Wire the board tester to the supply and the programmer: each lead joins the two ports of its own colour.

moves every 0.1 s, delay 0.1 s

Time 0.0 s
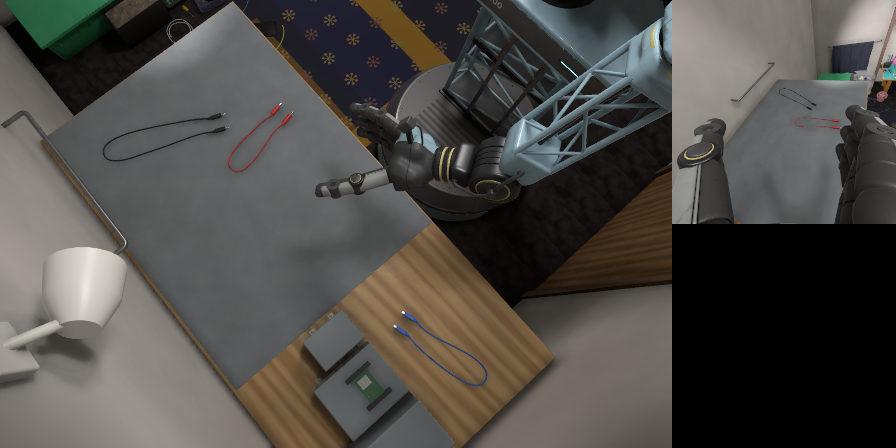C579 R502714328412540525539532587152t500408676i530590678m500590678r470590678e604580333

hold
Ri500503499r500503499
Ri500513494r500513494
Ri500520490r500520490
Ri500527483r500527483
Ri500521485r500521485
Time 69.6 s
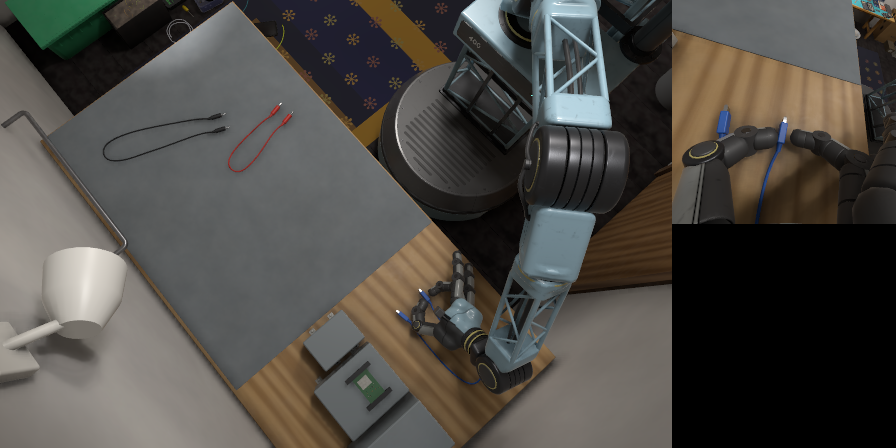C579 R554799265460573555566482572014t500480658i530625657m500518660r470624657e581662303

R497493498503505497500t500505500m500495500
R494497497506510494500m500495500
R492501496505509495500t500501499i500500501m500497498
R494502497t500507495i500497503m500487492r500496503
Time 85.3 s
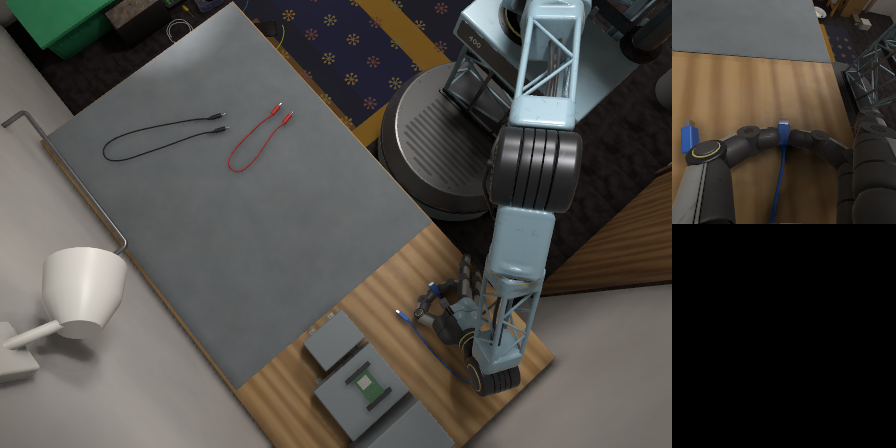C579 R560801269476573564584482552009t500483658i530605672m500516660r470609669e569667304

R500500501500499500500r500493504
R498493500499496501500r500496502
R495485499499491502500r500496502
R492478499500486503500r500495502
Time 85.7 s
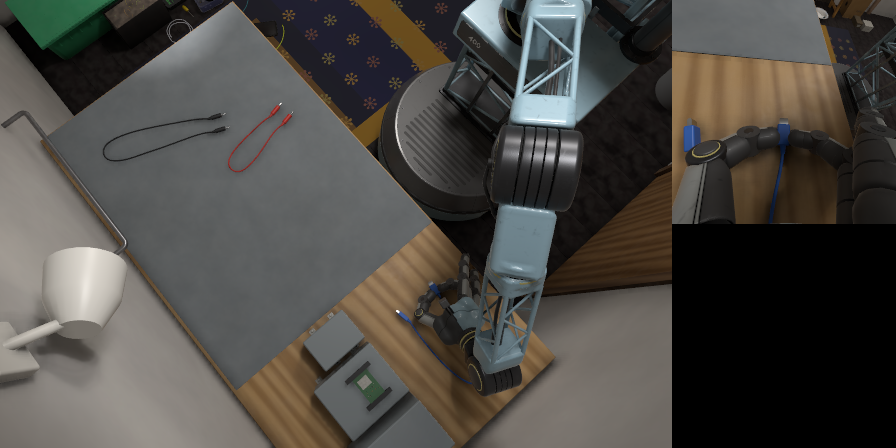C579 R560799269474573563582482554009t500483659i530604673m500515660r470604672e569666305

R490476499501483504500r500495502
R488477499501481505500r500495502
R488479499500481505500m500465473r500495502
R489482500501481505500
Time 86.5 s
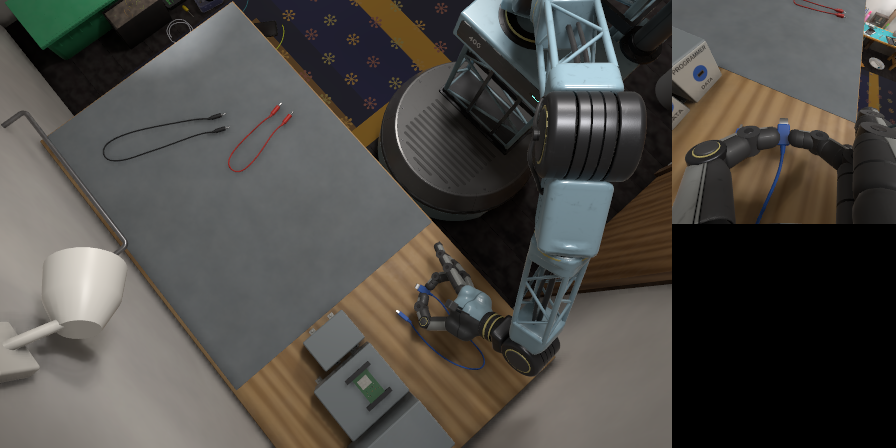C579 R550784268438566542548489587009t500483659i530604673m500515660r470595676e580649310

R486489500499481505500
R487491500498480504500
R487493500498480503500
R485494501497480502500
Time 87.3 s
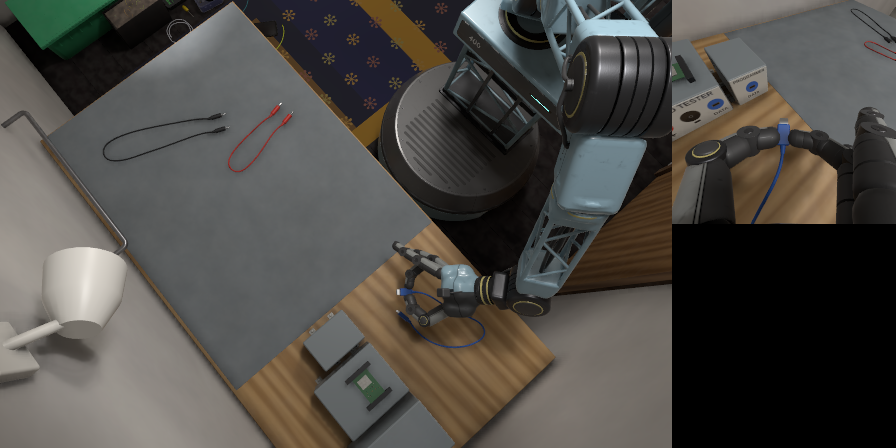C579 R538778267422563500496496600009t500483659i530604673m500515660r470595676e584633319

R485504500499481495500
R484507500500481494500
R484507499500481493500
R483508500500481493500
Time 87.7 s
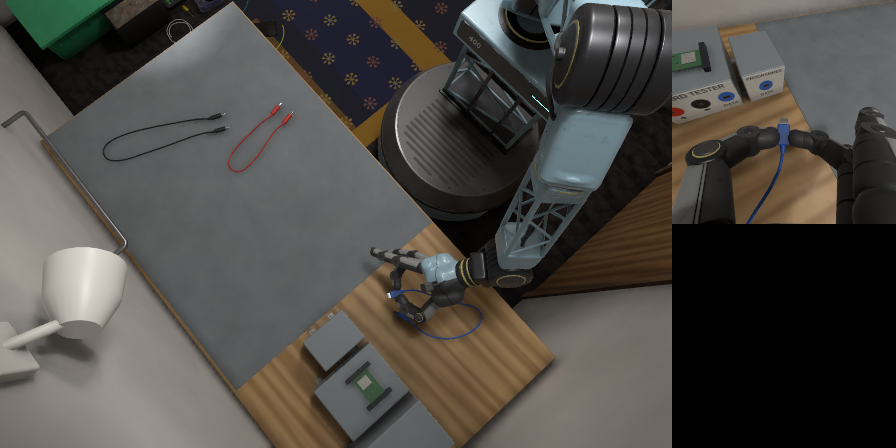C579 R532781266430568480470498595009t500483659i530604673m500515660r470595676e579628325

R482508499501481494500
R482510497501481494500
R481510495501481494500
R483510494501484495500
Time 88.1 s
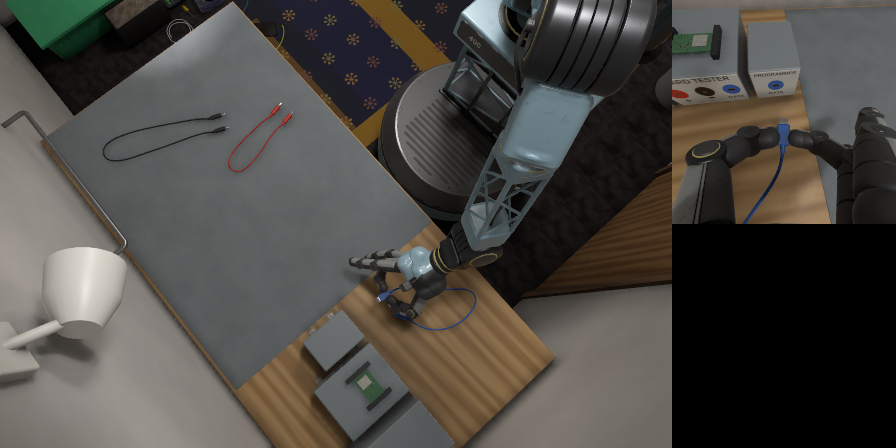C579 R526785265443574464447500585009t500483659i530604673m500515660r470595676e569626331

R485508494500488497500
R490506494499492499500
R492504495499496499500t500524481m500465474
R496502497499498499500
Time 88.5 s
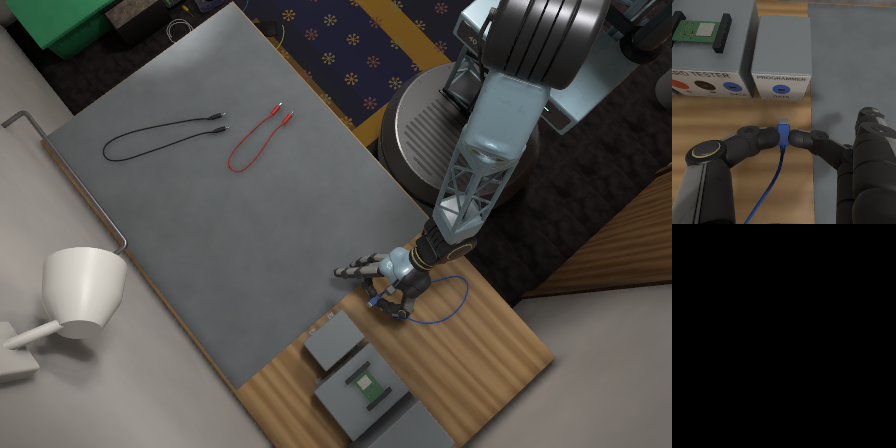C579 R521788262451576457435501576009t500483659i530604673m500515660r470595676e559628335

R499501498
hold
hold
R495501495e504502495
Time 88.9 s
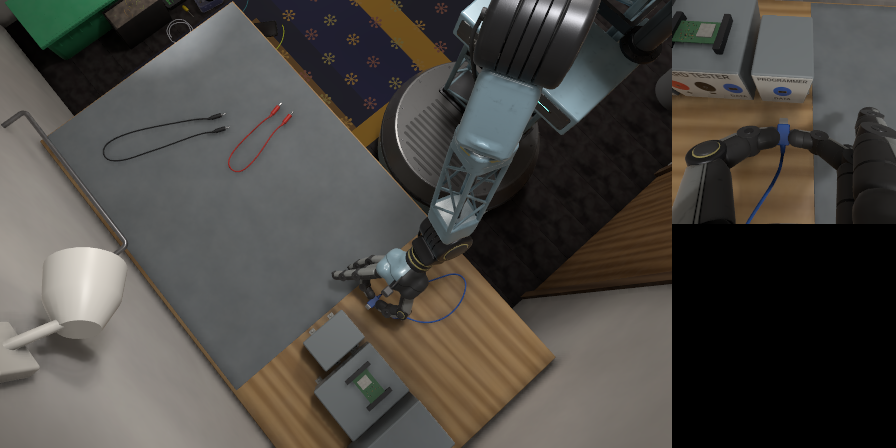C579 R520788261453576455433502575009t500483659i530604673m500515660r470595676e556628335

R491503491e504505493
R490504487501500500500e502507492
R490504488
R491503489
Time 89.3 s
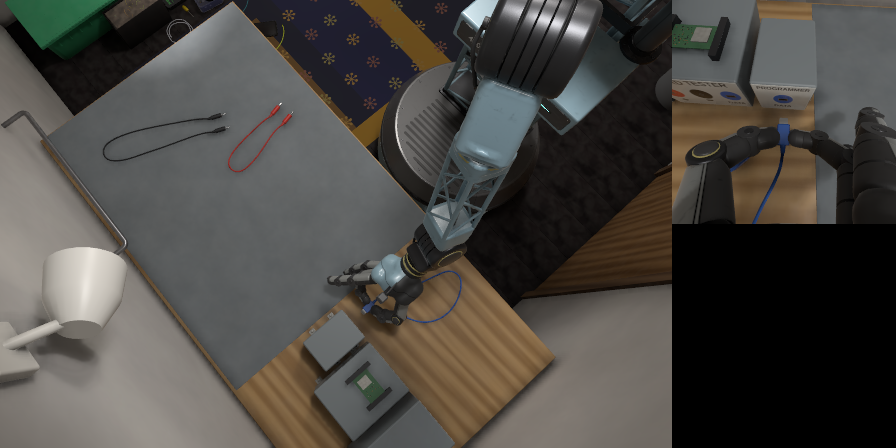C579 R517790258453576456433502575009t500483659i530604673m500515660r470595676e557630333

R492504490
R493502491
R494500493
R495499496
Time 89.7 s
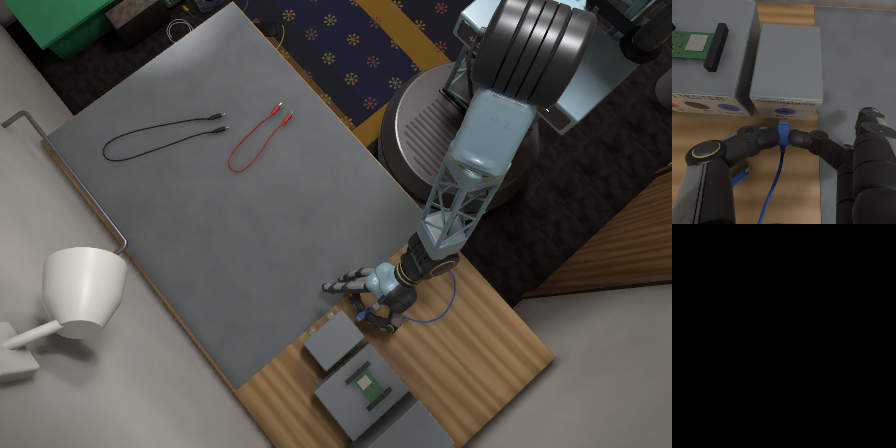C579 R514791254453577456433502575009t500483659i530604673m500515660r470595676e557633331

R496500497
R496500498
R497500498
R497499498
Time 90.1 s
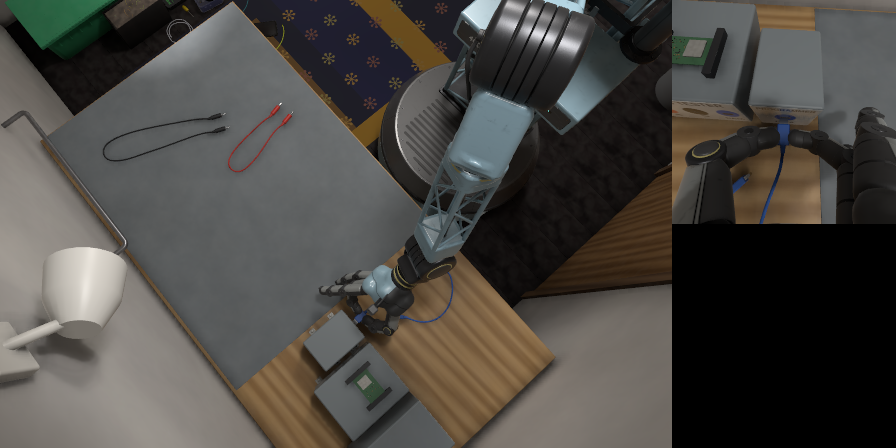C579 R513791253453577456433502575009t500483659i530605673m500515660r470595676e556633331

R497498498
R496498497500499501500
R496498497
R497499497
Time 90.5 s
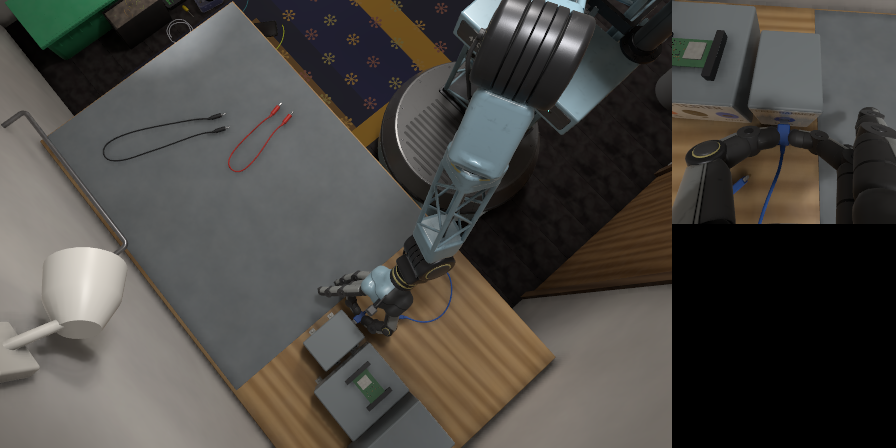C579 R512791252453577456433501574009t500483659i530605672m500515660r470595676e556633331

hold
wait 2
R497498497
R496498496500499500500
R495498495
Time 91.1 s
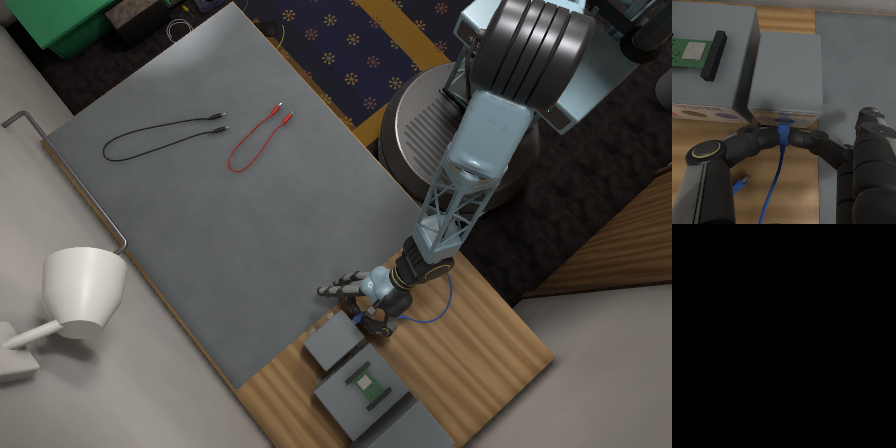C579 R511791252453577456433501574009t500483659i530605672m500515660r470595676e556633331

R494499495
R493499494
R494501495
hold
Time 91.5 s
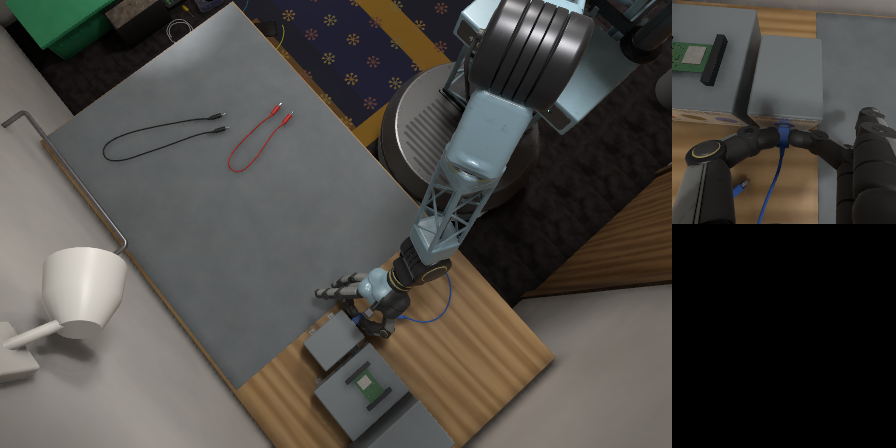C579 R510790251454577456432501573009t500483659i530605672m500515660r470595676e556633331

hold
hold
R499500500
R501500501
hold
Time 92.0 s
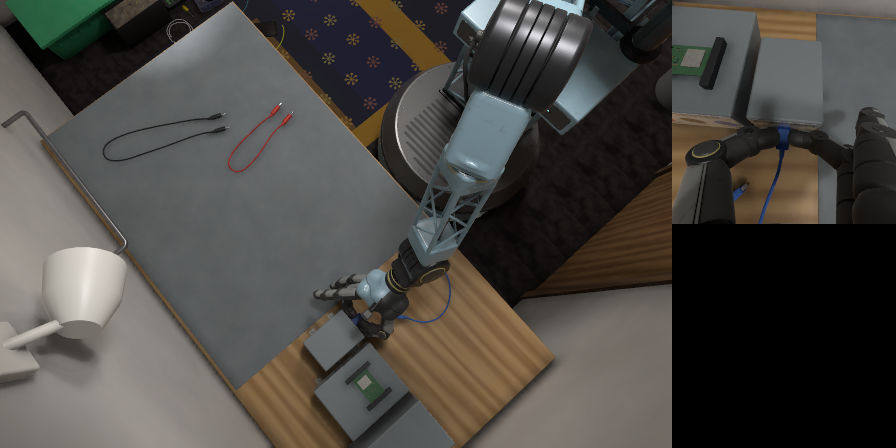C579 R510790250453577456432501573009t500483659i530605672m500515660r470595676e556634331

Rt500523481m500467476r500499501
hold
Rt500521483i500502499m500471480r500497501
Rt500518486i500499500m500475485r500495502
Rt500517487i500501499m500477486r500497501
Rt500519485m500473483r500501500
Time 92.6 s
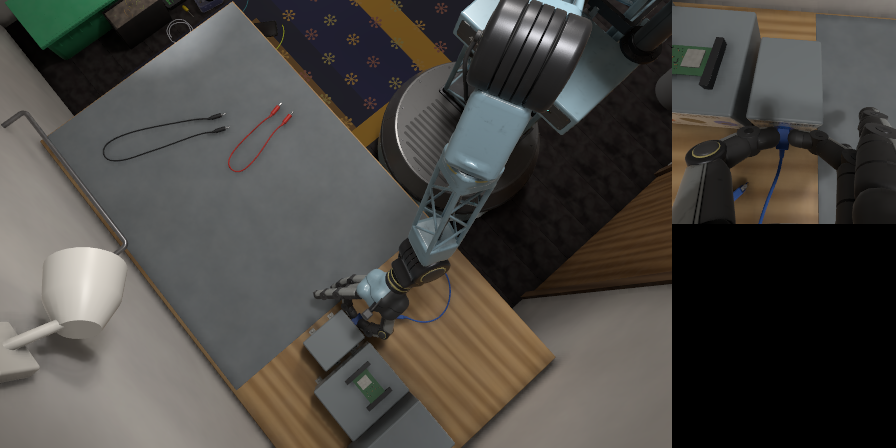C579 R510790250453577456432501574009t500483659i530604673m500515660r470591678e556634331

Rt500521483i500498501m500470479
Rt500512492i500498501m500483491r500501500
Rt500500501i500499500m500499500r500498500
Rt500499500i500501500m500501500
Rr500499500
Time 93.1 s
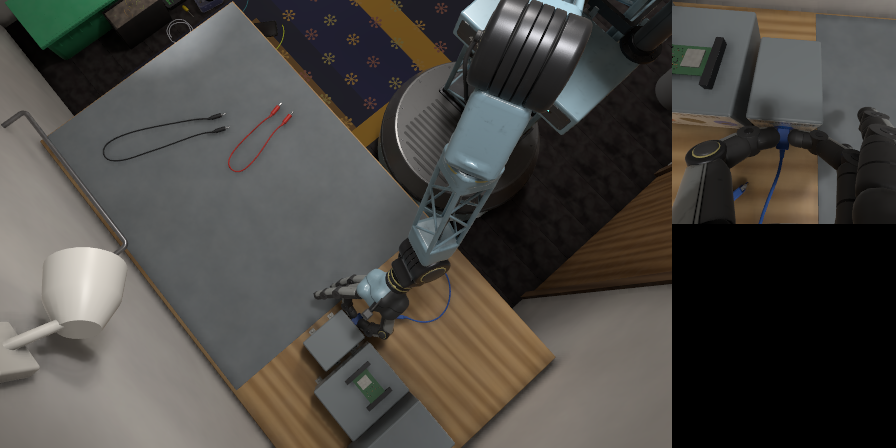C579 R510790250453576456432501574009t500483659i530603673m500515660r470592678e556634331

R500500500t500498500m500502500
Rt500497500i500501499m500502500r500505498
Rt500496499i500510493m500504500r500516492
Ri500511492r500522488
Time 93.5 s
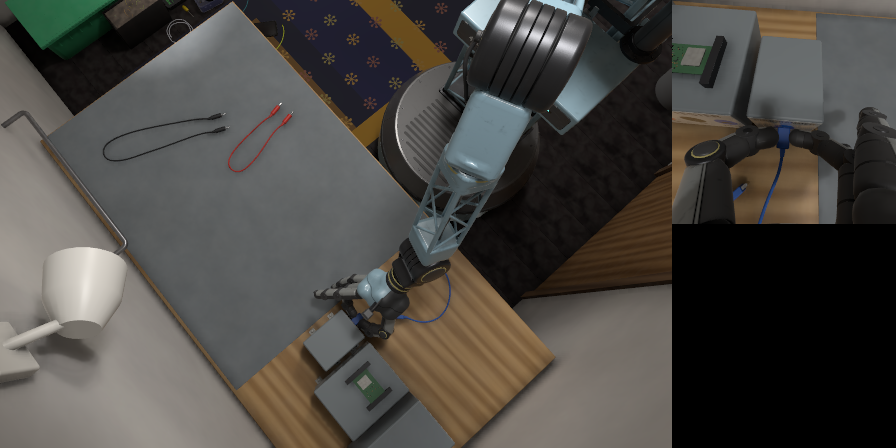C579 R510790251453577456432501573012t500481659i530605672m500516661r470592677e556634331

Ri500518486r500520488
Rr500514491
Ri500511491r500510492
Rt500501500i500509492r500509493
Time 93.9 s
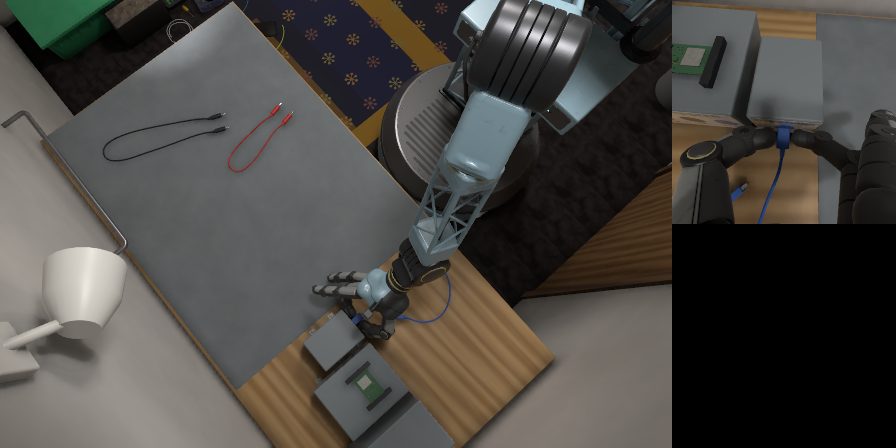C579 R510790250453577456432501573018t500478658i530617664m500520660r470615664e556634331

Ri500505496
R499500500i500503497
R502498501
R508495504500502501500
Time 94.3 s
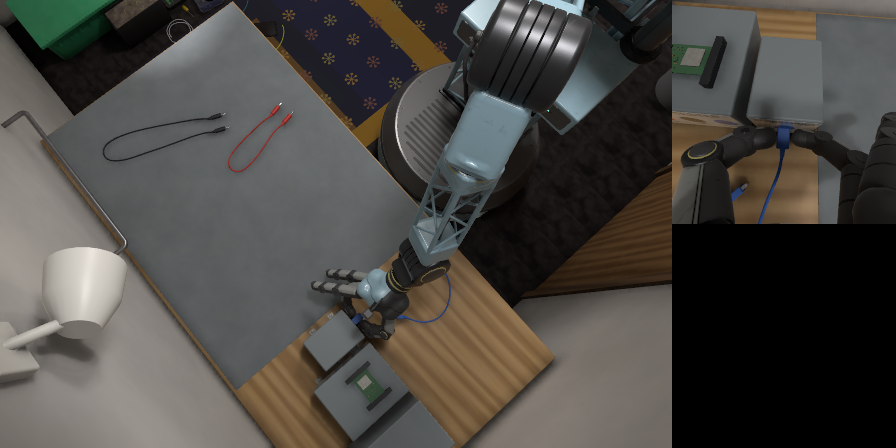C579 R510790250453577456432501573017t500479658i530623658m500520661r470624657e556634331

R518490506499506502500
R528484506499512504500
R533481504498516507500t500496500m500503500
R532482500498517509500
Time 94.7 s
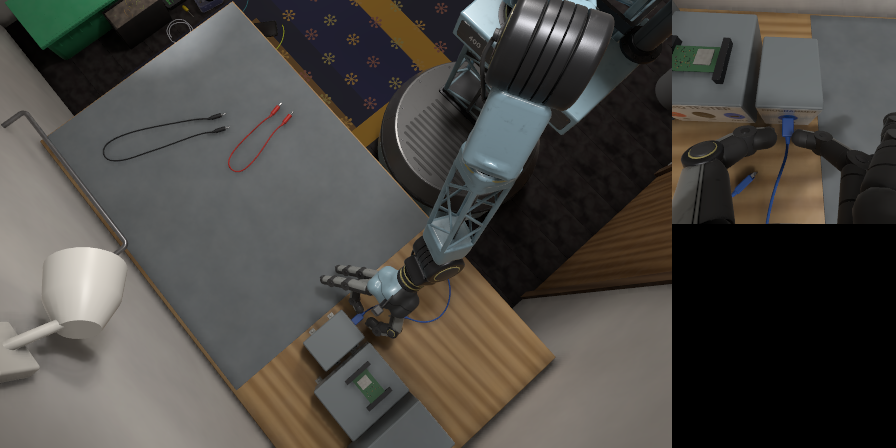C579 R515787253448575459438501579017t500479658i530625657m500520661r470625657e563631329

R529486498498517510500
R526487496498517510500
R527489494499518509500
R527492493501518507500
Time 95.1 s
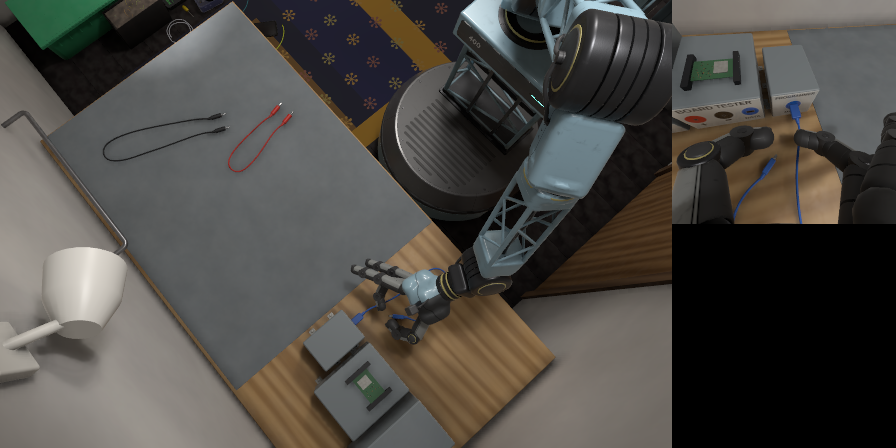C579 R527780252432566470457497590024t500475658i530625657m500522661r470625657e581630323

R527497493503519505500
R527500493504519502500
R526504493505519499500
R524507493505518497500
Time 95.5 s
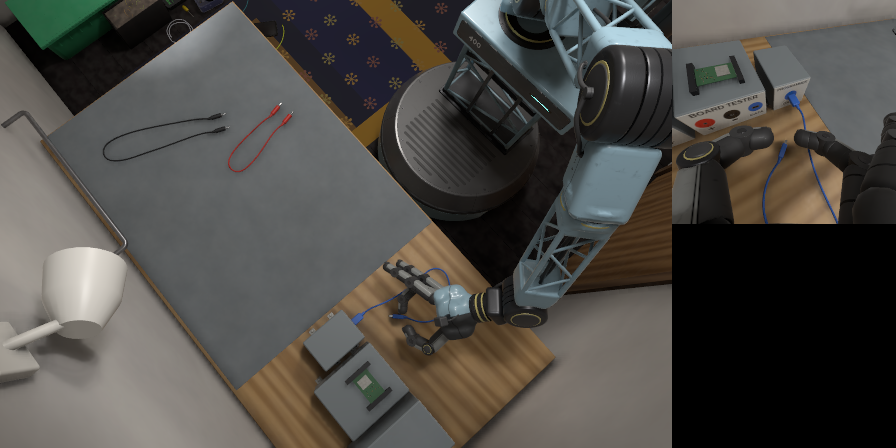C579 R537778250422562490482493598024t500475658i530625657m500523661r470625657e590636316

R522510493505517495500
R519512493504517494500
R514513496504516494500
R508513498503513496500
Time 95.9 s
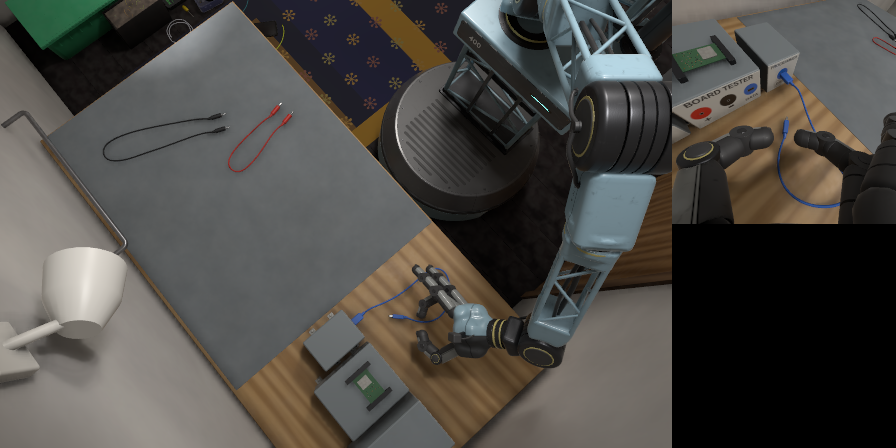C579 R547782248426566513505487599024t500475658i530625657m500523661r470625657e590645310

R502510499502509498500
R498507500501505499500
R497505500
R498502500500501500500
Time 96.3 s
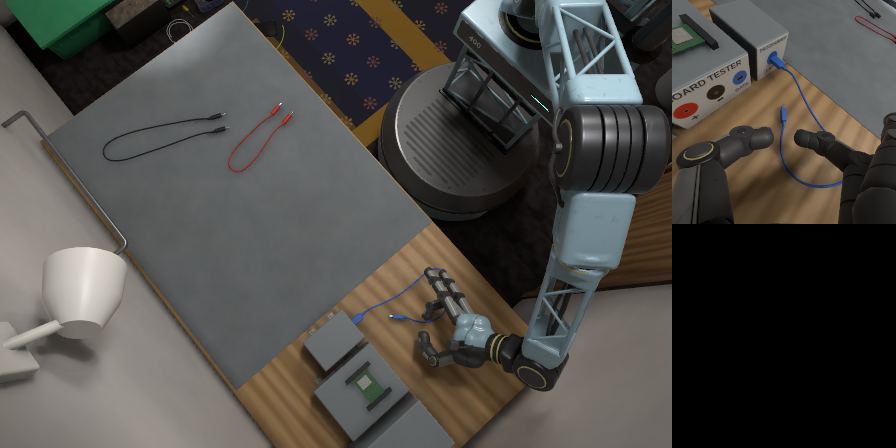C579 R549786248432569525518483597024t500475658i530625657m500523661r470625657e588652306

R499500500
hold
hold
hold
R494503502501498499500t500504500m500498500
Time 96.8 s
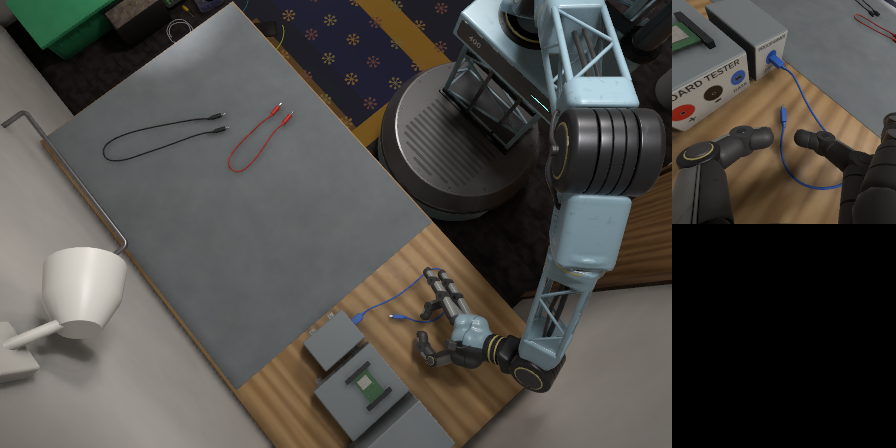C579 R548787248432569526519483597024t500475658i530625657m500523661r470625657e587653306

R487507504503496497500t500507500m500494500
R479513507505495496500
R476516507505494495500m500494500
R480518506504495496500t500503500m500494500
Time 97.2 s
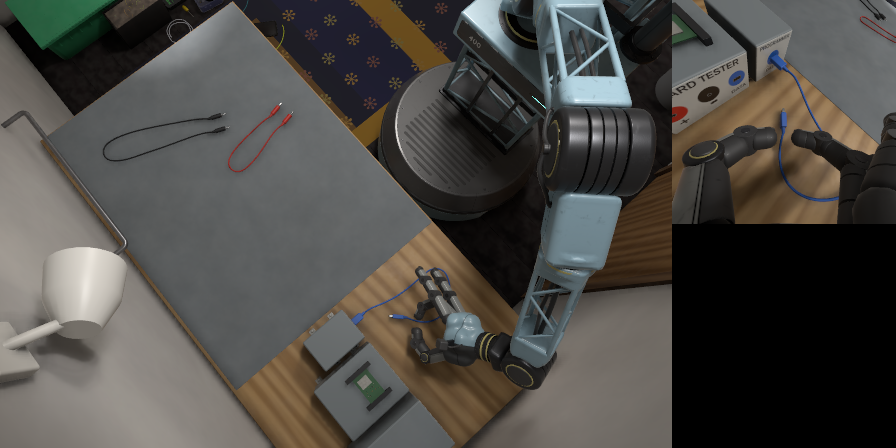C579 R544789249433570526515479597014t500480658i530625657m500518661r470625657e584653306

R486515504502497498500t500503500
R494511502t500504499m500497499
R497506500t500501499i500499501m500496498r500499501
Rt500505496i500494505m500490494r500494505
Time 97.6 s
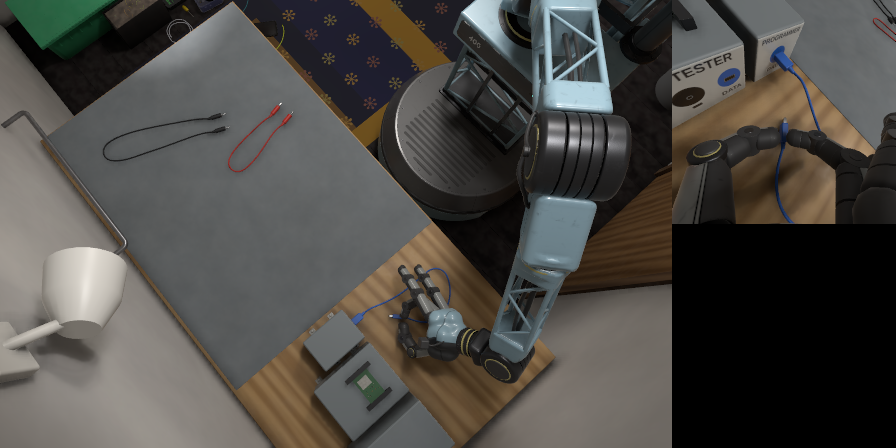C579 R538796251434571525509474596006t500484658i530625657m500513660r470625657e579656306

Rt500499500i500501500m500499500r500500499
R500501500t500501501m500503502r500502498
Rm500505503
Ri500501499m500503501
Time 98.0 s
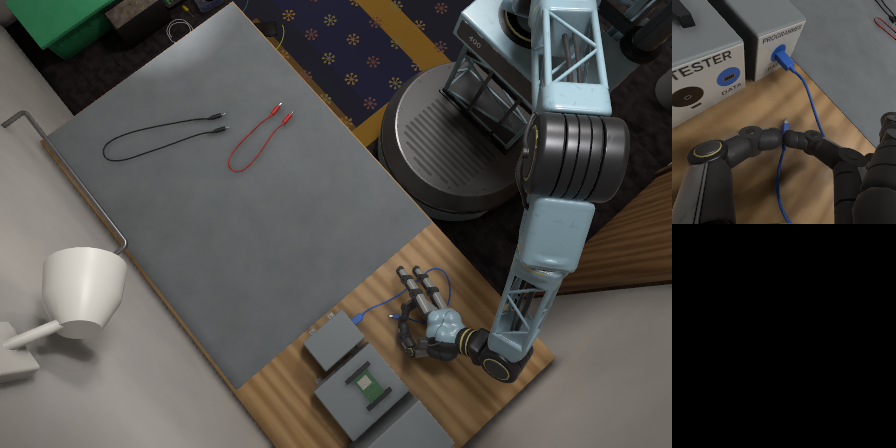C579 R537796251434571525509474596001t500485657i530624658m500509659r470623658e579657305

hold
R500499501
R501500501
R501501502
R501503502
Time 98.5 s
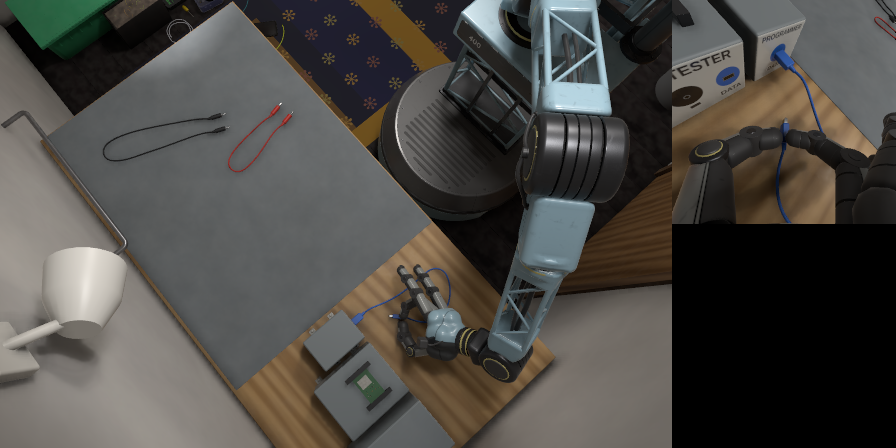C579 R538797251434571525509475596003t500486658i530624657m500512660r470625656e579657305

R501504501
R501504500
R500503500
R500503501
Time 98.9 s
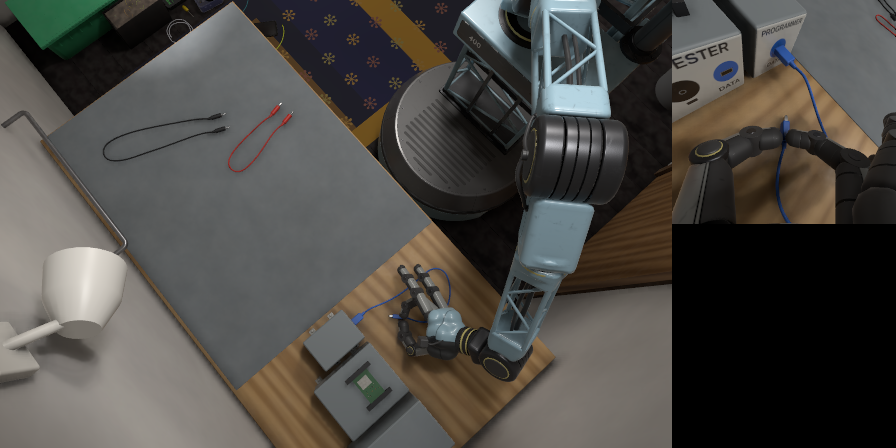C579 R538798251434571525509474596003t500486658i530624657m500512660r470625656e579658305

R500504501
R500500500
hold
Rm500500502
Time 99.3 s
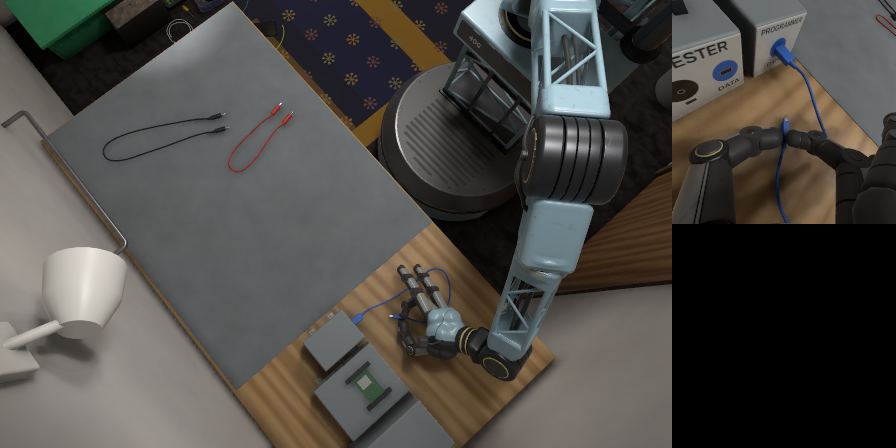C579 R538798251434571525509474596003t500486658i530624657m500512659r470625656e579658305

Rm500500501
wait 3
R500501501
R500502503
R500502504
R500502506
R501502506m500502502
